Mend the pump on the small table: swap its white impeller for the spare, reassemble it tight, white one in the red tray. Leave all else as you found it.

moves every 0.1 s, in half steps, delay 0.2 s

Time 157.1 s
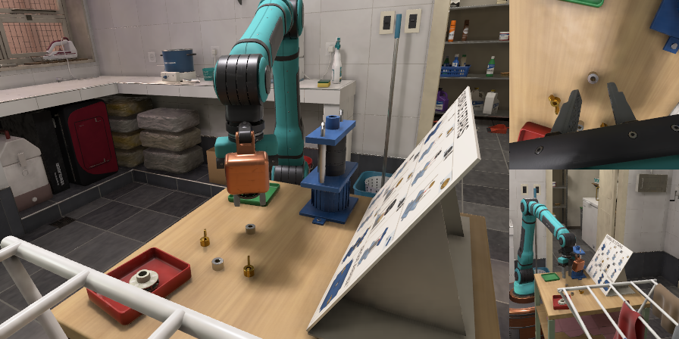C521 R488576400500600500600500502038

hold
hold
R500520502
R500542502
R500560500
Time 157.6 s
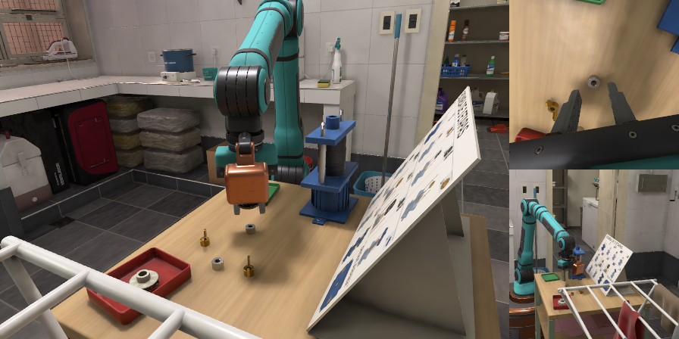C521 R488581400500600500600500502038

R500556500
R500534500
R500514502500500502462
R500500502
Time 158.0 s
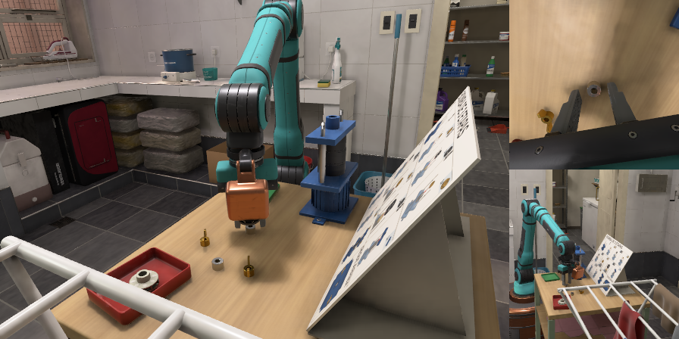C521 R488589400500600500600500502038

hold
hold
R502494502
R502474502
